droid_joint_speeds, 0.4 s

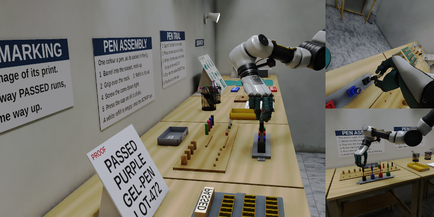R joints 35 18 69 49 -91 -67, 550 -282 130, 1 -1 -100, 42 91 -1, 15, tips 15 32 124, 24 62 125, 6 62 125, -10 40 66, -21 39 59. Torso joints 457. Base. Camera 1478 355 394, -62 -76 -20, -77 64 -5

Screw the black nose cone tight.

[0.28, -0.04, -0.46, -0.01, -0.25, -0.61, 0.84, 0.000, 0.000, 0.000, 0.000, 0.000, 0.000, 0.000, 0.000, 0.000, 0.000, 0.000, 0.000, 0.000, 0.000, 0.000, 0.000, 0.000, 0.000, 0.000]
